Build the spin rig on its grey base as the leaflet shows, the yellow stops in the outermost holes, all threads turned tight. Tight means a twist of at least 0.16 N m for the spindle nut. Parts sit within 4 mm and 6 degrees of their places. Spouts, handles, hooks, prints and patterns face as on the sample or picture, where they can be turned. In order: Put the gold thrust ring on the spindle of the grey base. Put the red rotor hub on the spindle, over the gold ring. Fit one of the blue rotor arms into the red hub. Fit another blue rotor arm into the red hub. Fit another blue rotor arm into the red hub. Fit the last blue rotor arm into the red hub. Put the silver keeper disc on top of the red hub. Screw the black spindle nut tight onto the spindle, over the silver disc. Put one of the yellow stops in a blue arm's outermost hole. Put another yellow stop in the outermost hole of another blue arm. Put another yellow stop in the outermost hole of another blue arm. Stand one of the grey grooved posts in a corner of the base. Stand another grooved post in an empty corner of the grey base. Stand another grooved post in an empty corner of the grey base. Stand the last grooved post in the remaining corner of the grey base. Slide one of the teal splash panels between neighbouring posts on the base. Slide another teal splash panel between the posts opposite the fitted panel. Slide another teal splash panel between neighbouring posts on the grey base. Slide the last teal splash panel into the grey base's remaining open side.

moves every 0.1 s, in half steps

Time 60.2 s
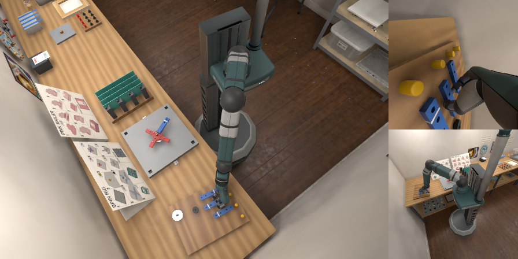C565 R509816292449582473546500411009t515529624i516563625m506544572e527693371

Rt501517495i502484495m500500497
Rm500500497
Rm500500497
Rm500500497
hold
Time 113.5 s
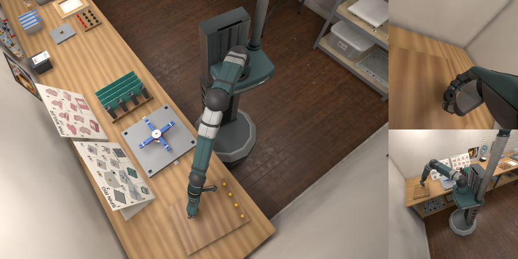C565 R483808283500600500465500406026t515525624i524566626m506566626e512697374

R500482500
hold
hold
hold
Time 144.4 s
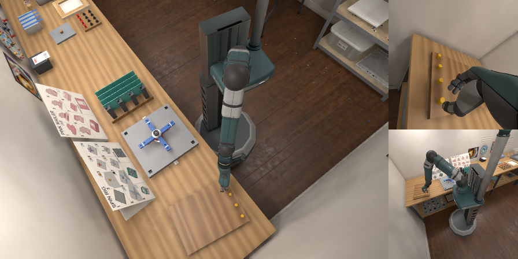C565 R521804315500600500483500401029t516525624i524568625m507569625e529672382

R500530500
R499538498
R499538498
R501530502
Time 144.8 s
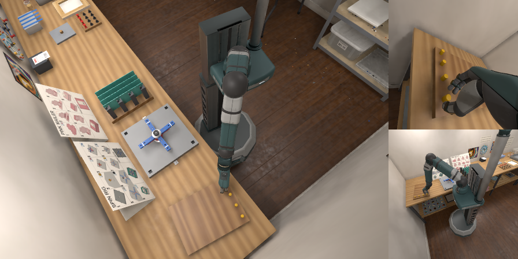C565 R521813315500600500483500401029t516525624i524568625m507569625e528678378

R501520502t500504500i500495500m500495500
R500512500
Ri500494500m500495500
Rt499503500i500494500m500495500
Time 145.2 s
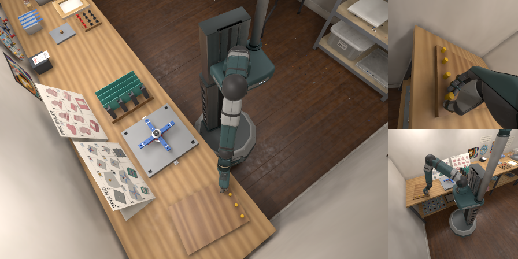C565 R521815315500600500483500401020t516528624i524563626m507564625e528681377

R500500500i500494500m500495500
Rt500503500i500494500m500495500
Rt500503501i500494500m500495500
Rt500503500i500494499m500495500
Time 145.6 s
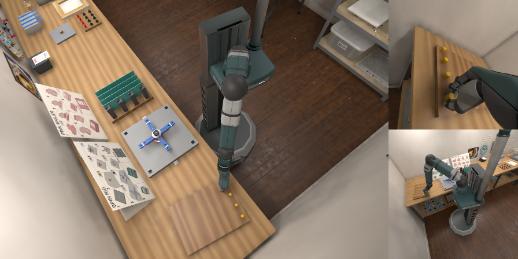C565 R521815315500600500483500401011t515531625i525556626m507557625e528681377

Rt500499500i499499499m500495500
Rt500502499i499498499m500500499
Rt501511497i498495498m500497498
R500498500t502518495i498491498m499495497
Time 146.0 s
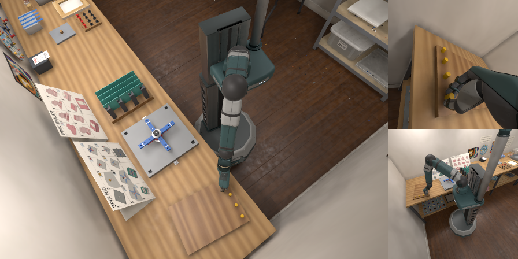C565 R521815315500600500483500401009t515532624i524555625m507556625e528681377

R500490500t502517495i498491497m499493497
R500478500
R501468502i498491496
R500460500
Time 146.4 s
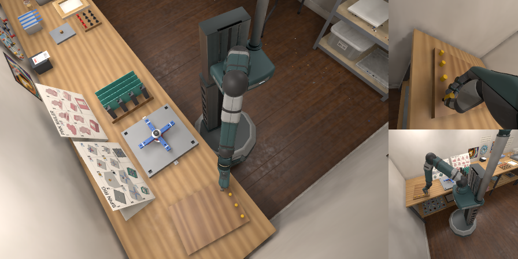C565 R521810315500600500483500401007t515533624i524554625m506556625e528677379

R500460500
R500466500
R500480500
hold
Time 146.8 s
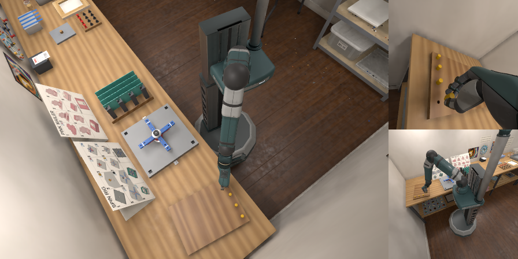C565 R521804315500600500483500401007t515533624i525554625m506556625e529672382

hold
hold
R498476501
R495450503500502500500
R480424518500506500500
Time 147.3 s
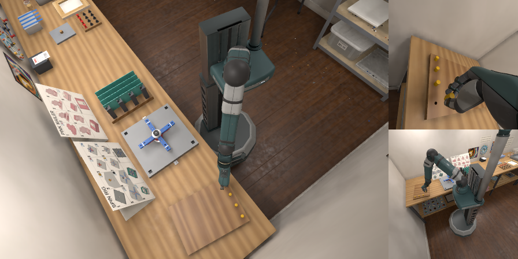C565 R521799316500600500483500402007t515533624i525554625m506556625e529668386

R462412535500510500500
R435430557500518500500t502516495i497491497m500493497
R414460573500524500500t502518494i497490496m500492496
R403484580500526500500t502520493i497489496m499490495
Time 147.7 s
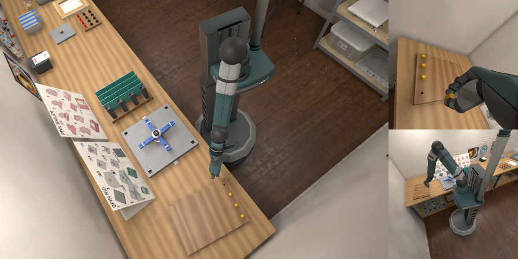C565 R508784327500600499471499404007t515533624i524554626m506556625e526656399

R398496583500528500500t503521492i497488495
R397502586500530500500
R395502586498532501500
R395500586498532501500
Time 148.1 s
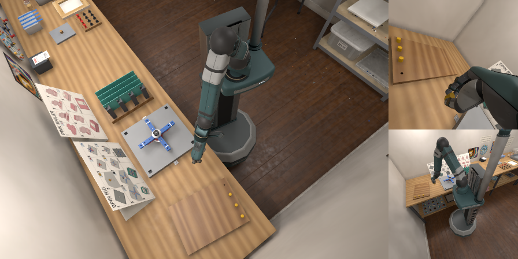C565 R487784344500600498450498413006t514534624i524554626m505556625e517653407

R395502588500532500500
R393502589501532502500
R393502587499534502500
R393502589498534501500
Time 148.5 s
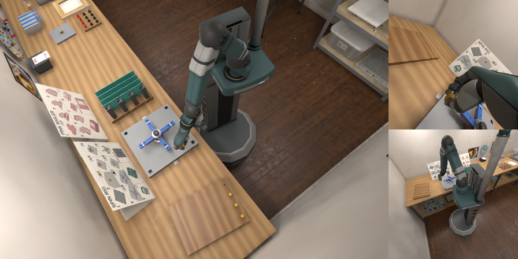C565 R466784362500600497431497428006t514534624i524554626m505556625e509652415

R396502590500534500500
R396500590501532502500
R394500591501530502500
R394502591501530502500
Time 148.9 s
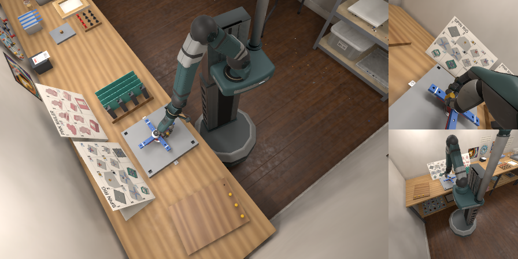C565 R444784380499600497416497447006t514534624i524554626m505556625e500653422

R394502591499530502500
R396502590499528502500
R398504590501528502500
R403516586501524502500
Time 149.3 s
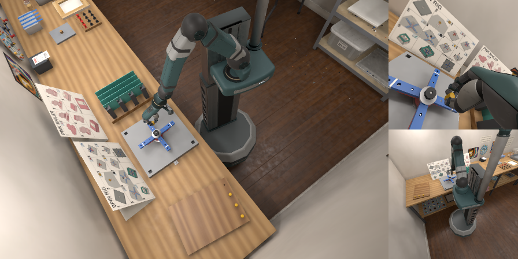C565 R422784397497600496406496466006t514534624i524554626m505556625e491657430

R415532577501520502500
R445546550501514502500
R475550523
R492534508
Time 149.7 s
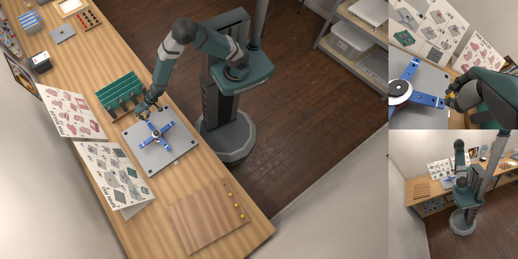C565 R410792408497600496403496476006t514534624i524554626m505556625e481665432

R497512505
hold
hold
hold
hold
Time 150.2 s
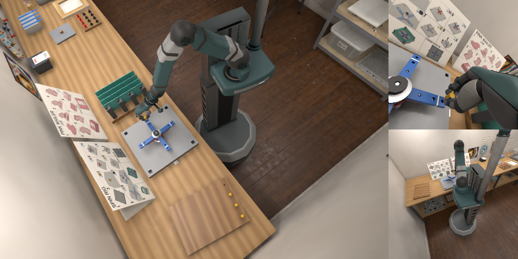C565 R410794408496600496403495476006t514534624i524554626m505556625e480666432

R501502502t502520493i497488495
R501506502
R500510500
R500512500t502513496i497491497m501492496
